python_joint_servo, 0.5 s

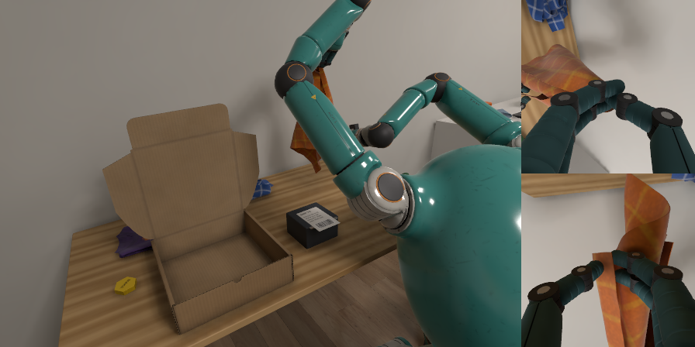R joints 150 32 -89 119 48 -102 26, 514 80 1028, 95 4 -30, -4 100 -1, 8, tips 0 -13 145, 12 10 147, -12 13 146. L joints 169 58 -76 79 -95 108 51, 543 142 1301, 73 13 -67, 68 -6 73, 0, tips 0 4 142, 12 8 141, -12 -1 145. Torso joints 324. Base. Camera -398 628 1362, 89 -25 -39, -30 -95 -9
right.servo_j([2.622, 0.557, -1.559, 2.082, 0.839, -1.782, 0.451])
right.gripper.move(0.008)
right.move_thumb(0.000, -0.013, 0.145)
right.move_index(0.012, 0.010, 0.147)
right.move_middle(-0.012, 0.013, 0.146)
left.servo_j([2.956, 1.010, -1.333, 1.377, -1.650, 1.878, 0.883])
left.gripper.move(0.000)
left.move_thumb(0.000, 0.004, 0.142)
left.move_index(0.012, 0.008, 0.141)
left.move_middle(-0.012, -0.001, 0.145)
torso.move(0.324)
base.move(0.000, 0.000, 0.000)

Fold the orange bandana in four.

right.servo_j([2.622, 0.557, -1.559, 2.083, 0.839, -1.783, 0.452])
right.gripper.move(0.000)
right.move_thumb(0.000, -0.006, 0.145)
right.move_index(0.012, 0.000, 0.147)
right.move_middle(-0.012, 0.004, 0.146)
left.move_thumb(0.000, -0.014, 0.130)
left.move_index(0.012, 0.017, 0.135)
left.move_middle(-0.012, 0.018, 0.134)
